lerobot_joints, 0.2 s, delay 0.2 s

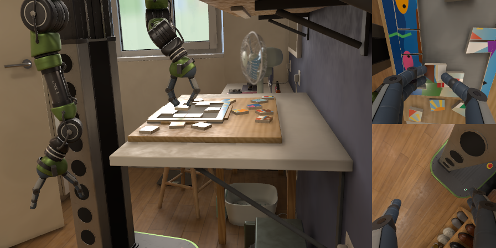R joints -8 -30 41 -25 -49 -19, -105 -266 669, -8 10 -99, 67 74 3, 126, tips 0 -75 146, 12 74 147, -12 74 147. L joints -64 -23 109 -35 -74 -107, 237 17 933, -6 0 -100, 100 4 -6, 27, tips 0 23 145, 12 -22 147, -12 -22 147. Torso joints 837. Base. Camera 669 -1126 1166, -34 91 -25, 94 33 -5
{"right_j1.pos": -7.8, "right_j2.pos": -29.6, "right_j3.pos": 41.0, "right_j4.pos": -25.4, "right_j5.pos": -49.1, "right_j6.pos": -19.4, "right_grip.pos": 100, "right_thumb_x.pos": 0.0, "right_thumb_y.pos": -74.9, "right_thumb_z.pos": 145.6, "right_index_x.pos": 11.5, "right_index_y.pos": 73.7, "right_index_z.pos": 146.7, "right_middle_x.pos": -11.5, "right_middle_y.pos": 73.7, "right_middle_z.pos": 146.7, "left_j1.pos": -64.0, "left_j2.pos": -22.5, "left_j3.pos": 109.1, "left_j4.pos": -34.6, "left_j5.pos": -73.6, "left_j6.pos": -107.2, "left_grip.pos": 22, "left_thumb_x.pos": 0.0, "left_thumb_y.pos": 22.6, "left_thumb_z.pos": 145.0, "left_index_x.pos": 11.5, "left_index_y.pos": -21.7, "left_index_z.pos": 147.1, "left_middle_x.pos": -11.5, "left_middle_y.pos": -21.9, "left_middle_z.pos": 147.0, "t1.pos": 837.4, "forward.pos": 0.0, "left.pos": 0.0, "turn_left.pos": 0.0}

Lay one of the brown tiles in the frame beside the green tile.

{"right_j1.pos": -7.7, "right_j2.pos": -29.6, "right_j3.pos": 41.0, "right_j4.pos": -25.5, "right_j5.pos": -49.1, "right_j6.pos": -19.4, "right_grip.pos": 100, "right_thumb_x.pos": 0.0, "right_thumb_y.pos": -74.8, "right_thumb_z.pos": 145.6, "right_index_x.pos": 11.5, "right_index_y.pos": 73.6, "right_index_z.pos": 146.7, "right_middle_x.pos": -11.5, "right_middle_y.pos": 73.6, "right_middle_z.pos": 146.7, "left_j1.pos": -63.8, "left_j2.pos": -24.6, "left_j3.pos": 109.6, "left_j4.pos": -34.1, "left_j5.pos": -72.6, "left_j6.pos": -106.5, "left_grip.pos": 10, "left_thumb_x.pos": 0.0, "left_thumb_y.pos": 11.5, "left_thumb_z.pos": 141.2, "left_index_x.pos": 11.5, "left_index_y.pos": -11.8, "left_index_z.pos": 144.1, "left_middle_x.pos": -11.5, "left_middle_y.pos": -11.9, "left_middle_z.pos": 144.1, "t1.pos": 837.4, "forward.pos": 0.0, "left.pos": 0.0, "turn_left.pos": 0.0}
